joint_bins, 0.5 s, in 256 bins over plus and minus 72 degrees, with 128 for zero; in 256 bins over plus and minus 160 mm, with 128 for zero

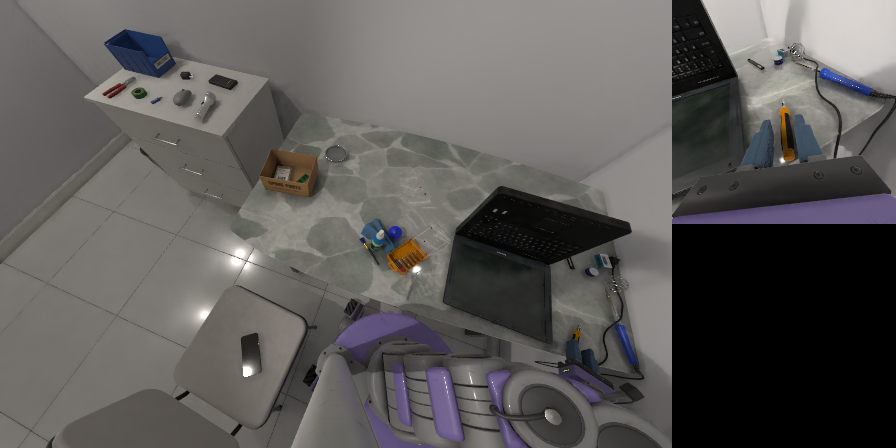R joints 56 22 29 25 66 17 12, 389 -457 31, 93 -8 -37, -8 -100 1, 31. Torso joints 18. Base. Camera 25 170 797, 38 25 -89, 54 -84 0

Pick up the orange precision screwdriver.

126 129 128 127 129 129 128 76 128 128 128 128
